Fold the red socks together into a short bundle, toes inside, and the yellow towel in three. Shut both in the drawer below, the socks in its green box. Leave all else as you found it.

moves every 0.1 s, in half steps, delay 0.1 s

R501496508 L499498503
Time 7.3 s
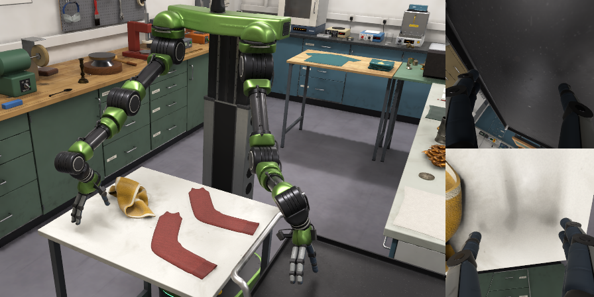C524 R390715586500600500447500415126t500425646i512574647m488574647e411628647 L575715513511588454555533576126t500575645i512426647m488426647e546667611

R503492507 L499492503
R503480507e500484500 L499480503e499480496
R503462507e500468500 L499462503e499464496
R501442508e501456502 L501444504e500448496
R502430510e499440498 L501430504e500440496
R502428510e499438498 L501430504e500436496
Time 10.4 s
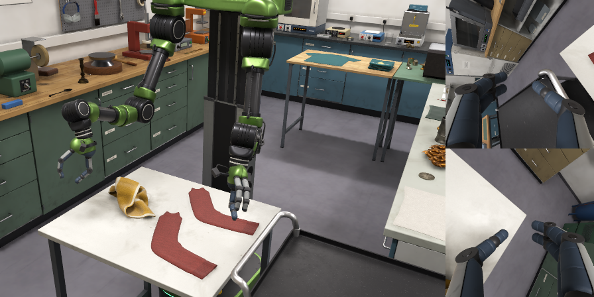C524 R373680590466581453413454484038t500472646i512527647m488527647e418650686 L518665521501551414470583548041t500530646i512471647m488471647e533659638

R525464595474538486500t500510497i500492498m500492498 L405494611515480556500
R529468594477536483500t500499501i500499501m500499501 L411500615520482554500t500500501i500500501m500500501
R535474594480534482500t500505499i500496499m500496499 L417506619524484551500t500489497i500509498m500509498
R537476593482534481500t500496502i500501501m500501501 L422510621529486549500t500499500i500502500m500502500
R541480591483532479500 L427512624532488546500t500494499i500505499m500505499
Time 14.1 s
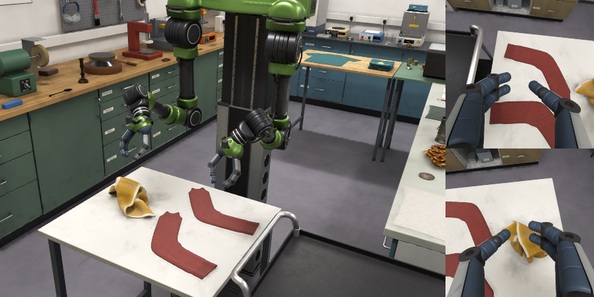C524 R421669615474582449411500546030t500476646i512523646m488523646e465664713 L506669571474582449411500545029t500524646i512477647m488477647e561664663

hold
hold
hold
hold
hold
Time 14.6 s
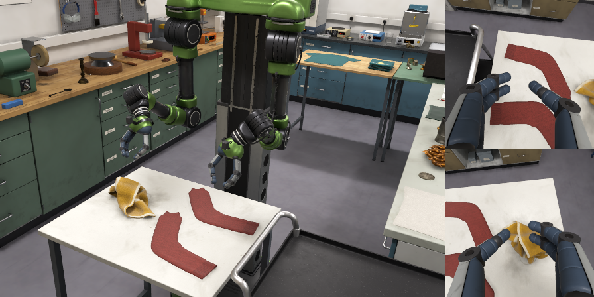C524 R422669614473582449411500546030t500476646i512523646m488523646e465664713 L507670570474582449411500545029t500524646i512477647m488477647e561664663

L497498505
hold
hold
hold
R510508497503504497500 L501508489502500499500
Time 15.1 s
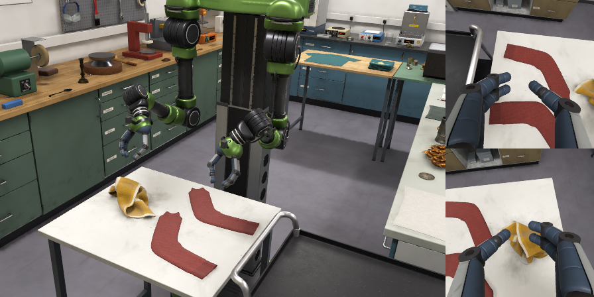C524 R422669615474582449411500546030t500476646i512523646m488523646e465664713 L506669571474582449411500545029t500524646i512477647m488477647e561664663

R518518491508510492500 L497518476503500497500
R535532484512520484500 L492536450507500496500
R548542478517528479500 L486550429510500493500
R559552475520536476500 L484564413514500492500
R567558473522540473500 L483570403516500491500
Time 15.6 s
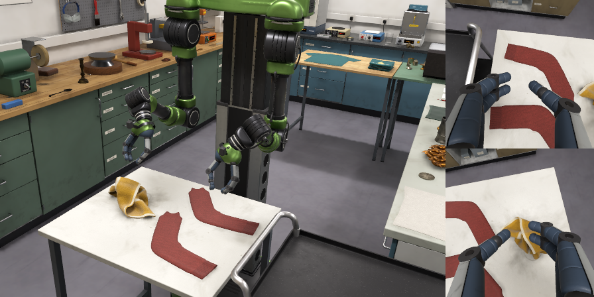C524 R426674612475586456416503553030t500476646i512523646m488523646e464664713 L505674564476584452411500545029t500524646i512477647m488477647e559665657

R573562473521544471500 L482574399518502491500
R577564472520548469500 L482574397520502490500
R580566473519550472500 L482574397524502489500
R580568473519550472500 L482574399528502488500
R580568473515550473500 L483572401530502489500
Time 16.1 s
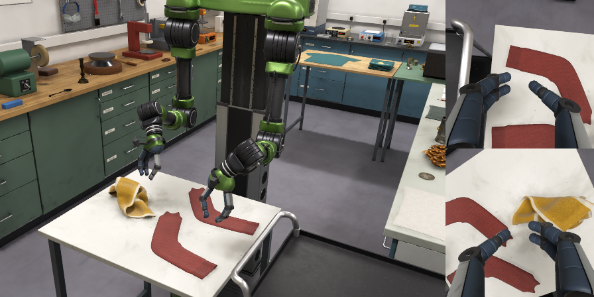C524 R440686607483596477437507577030t500476646i512523646m488523646e462664711 L501690544481591464411500546029t500524646i512477647m488477647e552662635

R577568472513550473500 L484568407534504488500
R574570475509550474500 L486560421536502488500
R568572477508548477500 L490552436538502487500
R557570482505542480500 L495546460538502487500
R544566488504536484500 L498544480535502490500
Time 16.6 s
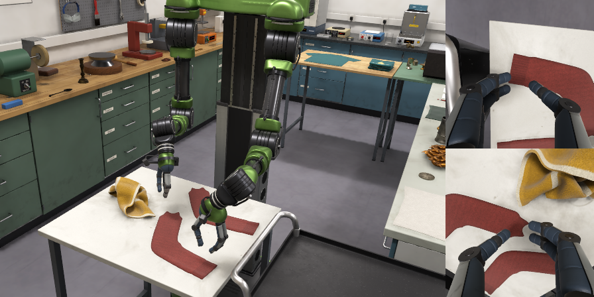C524 R456701601495599491469507595030t500476646i512523646m488523646e460665708 L498704526489599487412496547029t500524646i512477647m488477647e544650608

R529558494503524489500 L501544496523502494500
R514548498 L501542504
R504530501 L502530506
hold
hold
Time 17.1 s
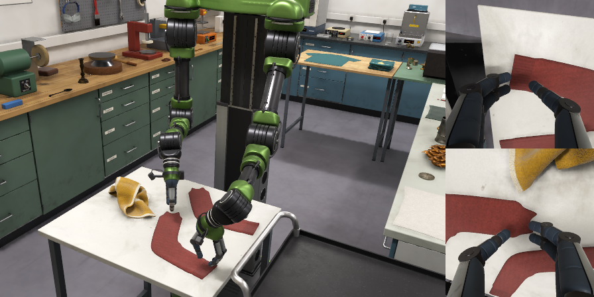C524 R462712599501600494485506599030t500476646i512523646m488523646e460665707 L498713523493600503412492548029t500524646i512477647m488477647e541639595

R501500502
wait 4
L499498502
hold
hold
hold
R499510502 L499508502
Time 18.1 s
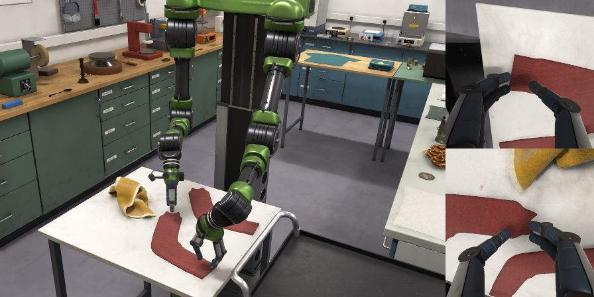C524 R462713599501600494485507599030t500476646i512523646m488523646e460665707 L498713523493600503412493548029t500524646i512477647m488477647e541639594

R501522502 L499520504
R501534502 L499532504
R501540502 L501540504
R501540502 L501540502
R501536502t500505500i500496500m500496500 L501534502t500495500i500504500m500504500
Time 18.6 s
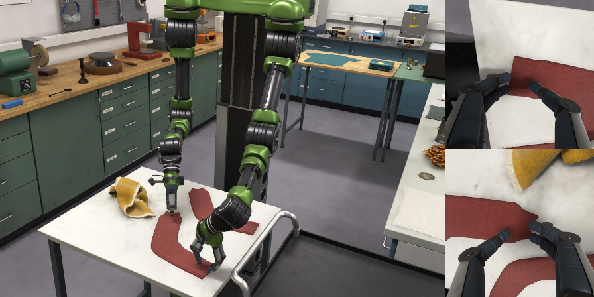C524 R462718599501600494485506599030t500476646i512523646m488523646e460665707 L498719523493600503412493548029t500524646i512477647m488477647e540637593

R500524500 L499522504i500505500m500505500
R499512498t500506500i500495500m500495500 L497508505t500494500i500505500m500505500
R499508496t500506500i500496501m500496501 L494508510t500494500i500505500m500504500
R498506494t500506500i500497501m500496501 L494506510502500499500t500494499i500505500m500504500
R498506494t500506500i500497501m500496501 L494506508t500494499i500504500m500504500
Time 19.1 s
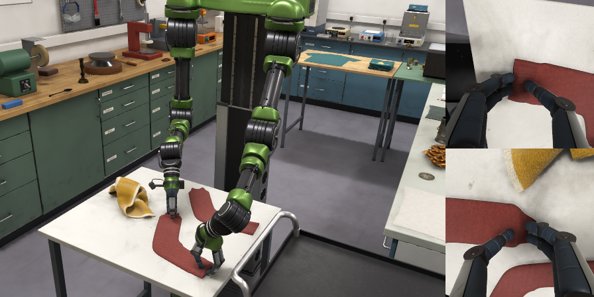C524 R462721599501600493485507599016t500483646i512516646m488516646e460664706 L498721523493600503412493548016t500516646i512484646m488483646e539634590

R498506494t500506500i500496501m500496501 L494506508t500495500i500504501m500504501
R499506496t500506500i500496501m500496501 L494504510i500504501m500503501
R499506496t500506500i500496501m500496501 L494504510t500496500i500504500m500504500
R499506496t500506499i500496500m500495500 L494506510t500495500i500505500m500505500
R498504494t500506499i500496500m500495500 L494504510i500505500
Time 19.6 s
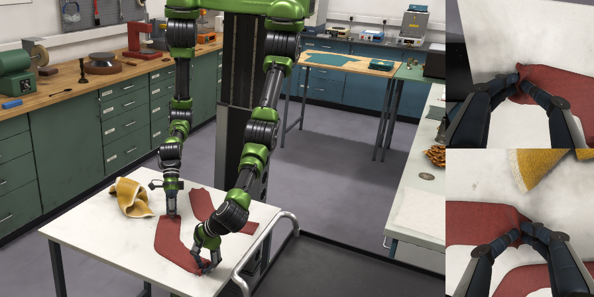C524 R462721597501600493485507599000t500492646i512509646m488509646e460665705 L496722524494600503412493548003t500509645i512490646m488489646e539635591

R498504494t500506499i500496500m500495500 L494504510t500496500m500504500
Rt500501499m500495500 L494504510t500496500i500505500m500505500
R499504498t500501499i500495500m500500499 Lt500495500i500506500
Ri500495500m500501500 Lt500500499m500506500
Ri500495500m500501500 Lt500500499i500503499m500507499
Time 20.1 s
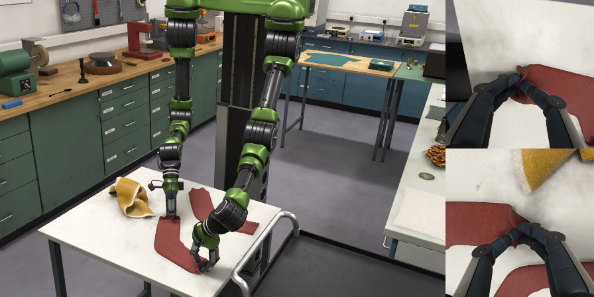C524 R462721596501600493485507599000t500492646i512505647m488507647e460664704 L496721525494600503412493548000t500507646i512492648m488491648e538635591

Rt500503499i500499500m500499500 Lm500508499
Rt500513494i500492496m500491496 Lt500491497i500507497m500506497
Rt500522488i500485492m500484492 Lt500481491i500515493m500513493
Rt500528482i500479488m500479489 Lt500473485i500522489m500519489
Rt500527483i500480489 Lt500472483i500523488m500521488
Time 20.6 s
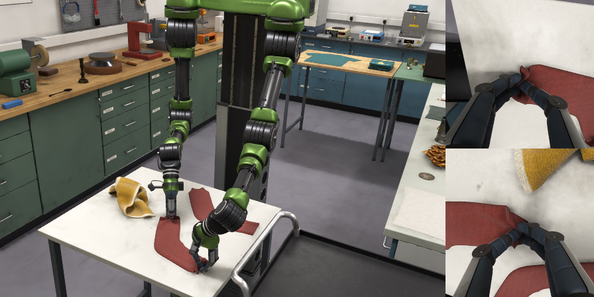C524 R462722596501600493485507599000t500493645i512504646m488505646e460664704 L495721525493600503412493548000t500507646i512494647m488495647e538635592

Rm500481490
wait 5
R503486510500498500500 L505488511500498500500
R507468517500494500500 L507470519
R513436532500490500500 L516438533500496500500
R517410545500486500500 L522410548500494500500
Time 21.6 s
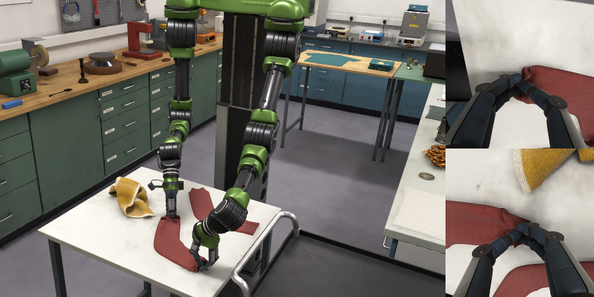C524 R462720597501600493484507599000t500494645i512504646m488505646e460665705 L496721526493600504412493547000t500506645i512495647m488495647e539638594

R520404563500484500500 L535402571500492500500
R517410574498482501500 L544406591500490500500
R514426581498480499500 L555422607502490501500
R513438584498480499500 L562436616502490501500
R512448586498480499500 L565446621503492503500
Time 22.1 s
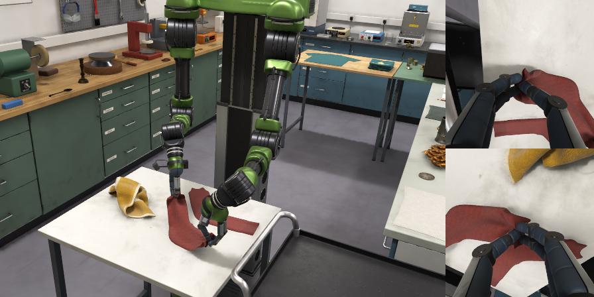C524 R465703608502600492474508596000t500494645i512504646m488505646e460664715 L502703539493600503410492542000t500506645i512495647m488495647e546653613

R512452588498480499500 L566452623502492501500
R515460589498478499500 L568458624503492503500
R520474588498480499500 L571472621502492501500
R537506587499482498500 L576504614502492501500
R553538587500488500500 L579538603
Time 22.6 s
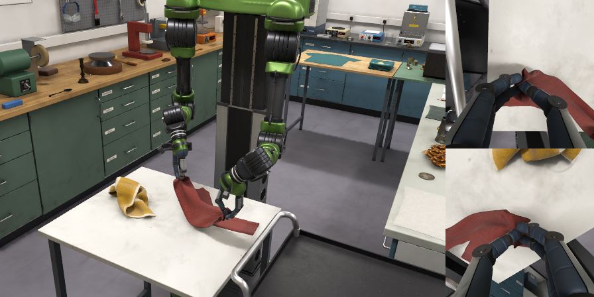C524 R468694626504599491460510591000t500494645i512503646m488505646e461661731 L515694563490599503408490537000t500506645i512495647m488495647e554662636

R564570582500492500500 L577570589502496499500
R567588575500494500500 L573588575
R559592562 L562594559
R547588549 L550588546
R530574533 L533574530
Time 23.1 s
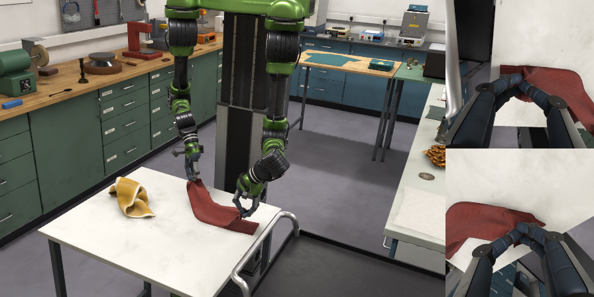C524 R480706641504599491454510588000t500494645i512503646m488505646e453656746 L530706580490599504407489534000t500506645i512495647m488495647e559665657

R516560520t500525485i500481490 L519560517t500474484i500522488
R507538510t500514491i500491494m500492495 L510538507t500485490i500511493m500510493
Rt500492499i500511500m500511500 Lt500507499i500491499m500490499
Rt500479501i500525501m500522501 Lt500521500i500480499m500476500
Rt500473502i500527502m500526502 Lt500527502i500476501m500475501
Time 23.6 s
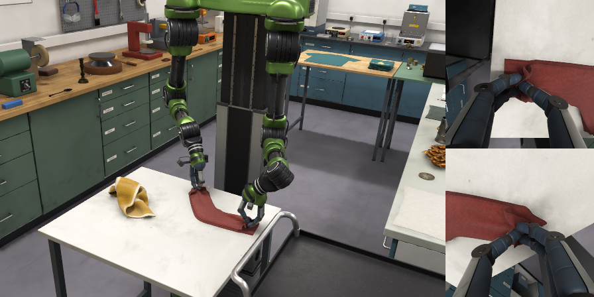C524 R484718645505599491454510588000t500493644i512505645m488506645e448654748 L535718584490599504407489534000t500507644i512493646m488493646e559664662

Rt500480501i500519501m500518501 Lt500520501i500481501
Rt500491500i500508500 Lt500509500i500490500m500492500
Rt500498500m500502500 Lt500502500m500498500
Li500499500
hold
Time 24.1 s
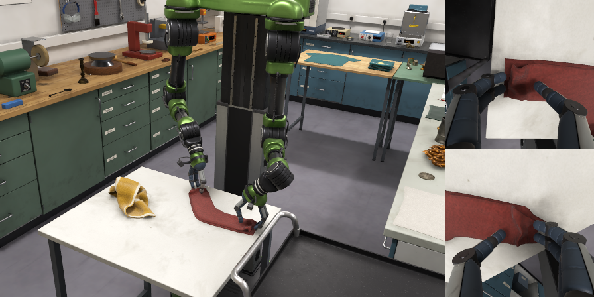C524 R484718645505599491454510588045t500468646i512531647m488530647e448654748 L535718584490599504407490534046t500532645i512469647m488469647e559664662

hold
R501500504
R502498506 L502498501
L504498501
R502498506 L506498500
R502498506 L506498500
R502498506502500501500 L506498500
R502498506 L506498500499500498500
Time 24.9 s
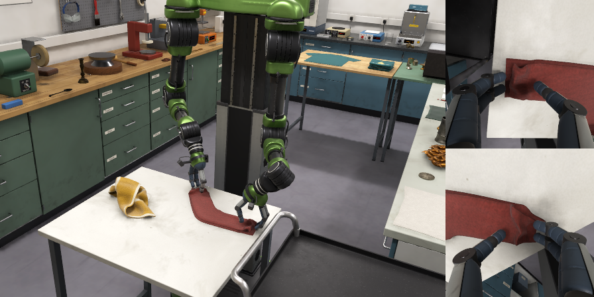C524 R484718646505599491454510588045t500468646i512531647m488530647e447654748 L536718584490599504407490534046t500532645i512469647m488469647e559664662

R502498506
R502498508 L505498503
R500498508 L505496503
R500498508 L507496502
R500498506
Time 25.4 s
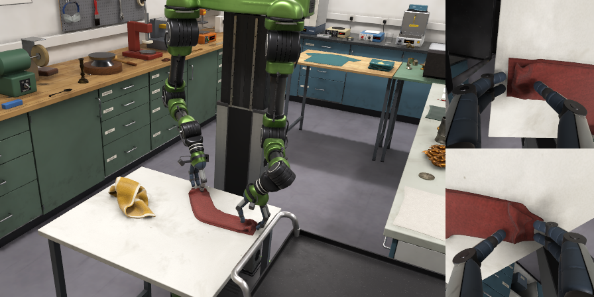C524 R484717647504600492454509588045t500468646i512531647m488530647e446654749 L537718584491600503407490534046t500532645i512469647m488469647e559664662

L504498501
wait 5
L500500500
hold
hold
hold
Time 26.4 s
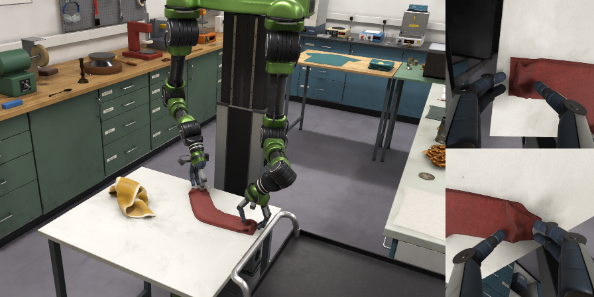C524 R484717648504600492454509588045t500468646i512531647m488530647e446653749 L537717584491600503407490534046t500532645i512469647m488469647e559664662

R501510498 L499510502
R501518496 L497518503499500498500
R501526496 L497526503
R501526498t500504500i500495500m500496500 L497526503t500496500i500504500m500504500
R501520498t500505500m500495500 L497520503t500495500i500505500m500505500
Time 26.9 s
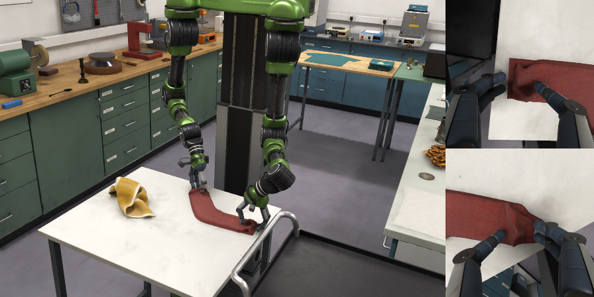C524 R484720647504600492454509588045t500468646i512530647m488530647e446654748 L537720584492600504406491534045t500532645i512469647m488469647e559664662

R501510496t500505500i500495500m500495500 L497510503t500495500i500505500m500505500
R503508495t500505500i500496500m500495500 L495508504t500495500i500505500m500505500
R502506493t500505500i500496501m500495500 L493506504501500502500t500495500
R502506493t500505500i500496501m500495500 L491506505t500495500i500504500m500504500
R500506494t500506500i500497501m500495500 L491506505t500495500i500504500m500504500
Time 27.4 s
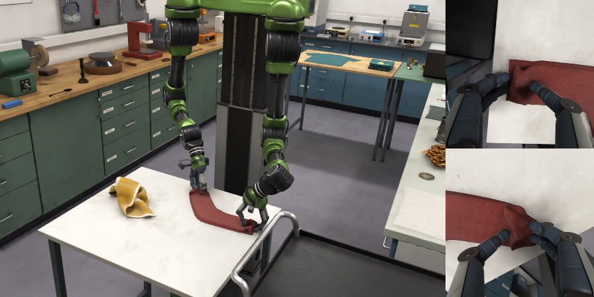C524 R484721646504600492454509588030t500476646i512522646m488523646e447654747 L536721584492600503406492534032t500524646i512475646m488475646e559664662

R500506494t500506500i500497501m500495500 L491506505t500495500i500504500m500504500
R500504494t500506500i500497501m500496500 L493506504t500495500i500504501m500504501
R502504493t500506500i500497501m500496500 L493504504t500495500i500504501m500504501
R502504493t500506500i500497501m500496500 L493504504t500495500i500504501m500504501
R502504493t500506499i500496500m500496500 L493506504t500494500i500505500m500505500
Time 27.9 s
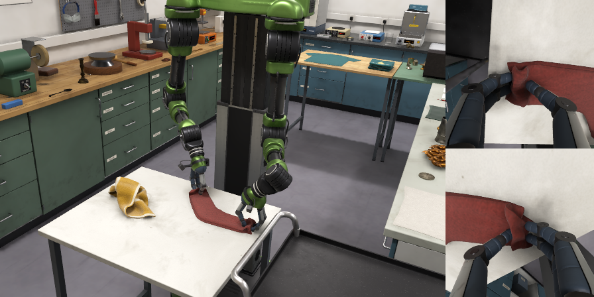C524 R485721645504600492454509588016t500483646i512516646m488516646e447655746 L535721585492600503406491534021t500518646i512481647m488480647e559664663

R500504494t500506499i500496500m500495500 L493506504t500494500i500505500m500505500
R501504496t500506499i500496500m500495500 L493504504t500494500i500505500m500505500
R501504496t500505500i500496501m500495500 L493504504t500497500i500505500m500505500
R501504496t500504500m500495500 L495504504t500500499i500505500m500505500
R501504496t500499500i500496500m500494500 L495504504t500501500i500506500m500505500
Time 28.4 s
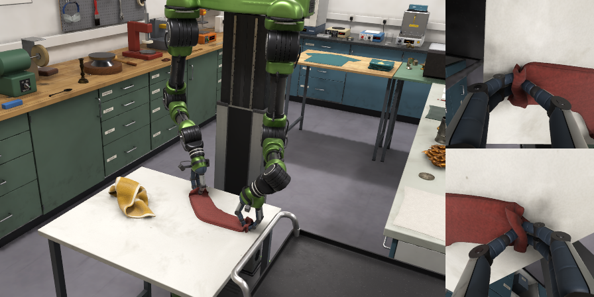C524 R485721643504600491454510588004t500490645i512511647m488511647e448656745 L533721585491600503407491534008t500512646i512487647m488486647e559664664

R500504494i500495500m500493499 L492504502t500502500i500506500m500505500
R500504494i500494500m500493499 L492504502i500506500m500505500
Rm500493499 Li500506500m500506500
Ri500494500m500493499 Li500506499m500506499
Rt500501500i500494500m500493499 L499504502i500507499m500506499
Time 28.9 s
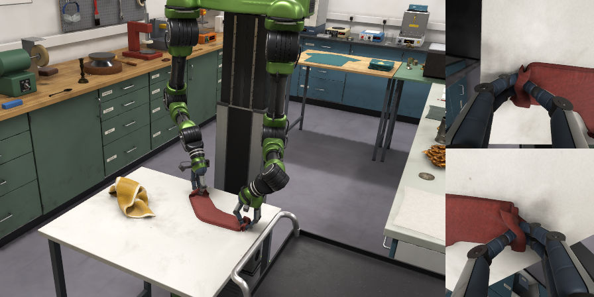C524 R485721642504600492454509588003t500487646i512506647m488507648e449656744 L532721586491600503407491534003t500514645i512494647m488492647e559664664

Rt500506498i500495498m500493497 Lm500506499
Rt500517493i500488494m500486493 Lm500506499
Rt500527486i500481489m500478488 Lt500490496i500508496m500508496
Rt500529484i500479488m500476487 Lt500480491i500516491m500515492
Lt500472485i500522487m500520488
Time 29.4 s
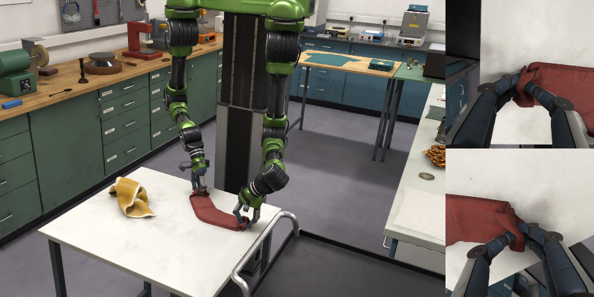C524 R485721642504600492454509588000t500487646i512504647m488504648e449656744 L532721586491600503407491534000t500514645i512497647m488497647e559664664

hold
Lt500474486
hold
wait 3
R505494495505496503500 L500498500501500502500
R508484485508490506500 L502496499502500506500
